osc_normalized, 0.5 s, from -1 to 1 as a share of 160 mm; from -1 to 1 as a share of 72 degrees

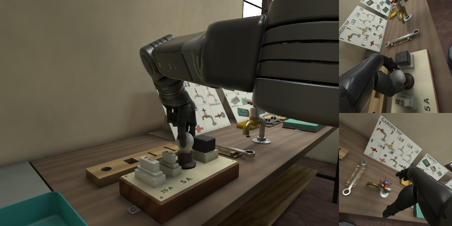R 434 50 299, 0 0 -100, 100 0 0, 96, tips 15 -12 123, 21 106 124, 4 106 125, -13 107 122, -28 104 102. L 408 438 116, 0 0 -100, -63 78 0, 35, tips 19 -21 125, 24 -71 126, 5 -71 125, -10 -43 56, -22 -42 51. Camera -34 746 276, 85 -50 -17, -51 -86 -1

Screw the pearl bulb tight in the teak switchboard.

[-0.001, -0.003, 0.001, 0.000, 0.000, 0.000, -1.00, 0.000, 0.000, 0.000, 0.000, 0.000, 0.000, 0.000, 0.000, 0.000, 0.000, 0.000, 0.000, 0.000, 0.000, 0.000, -0.002, 0.000, -0.002, 0.002, -0.001, -0.098, 0.58, -0.026, 0.000, -0.002, 0.000, 0.000, 0.000, 0.000, 0.000, 0.000, 0.000, 0.000, 0.000, 0.000, 0.000, 0.000]
